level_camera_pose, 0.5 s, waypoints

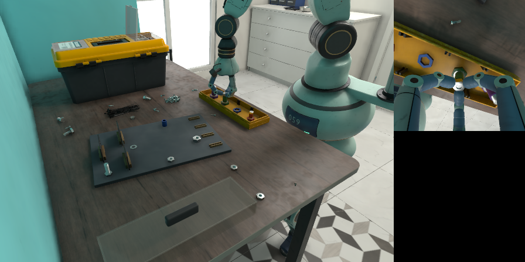R 103 409 910, 2 100 0, -43 1 90, 15, tips 0 -16 132, 13 8 132, -14 7 132. Base. Camera 453, -1 53 85, 100 1 0
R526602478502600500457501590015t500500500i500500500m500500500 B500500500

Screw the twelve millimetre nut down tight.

R526602477501600500561499579001t500504498i494496497m506498497
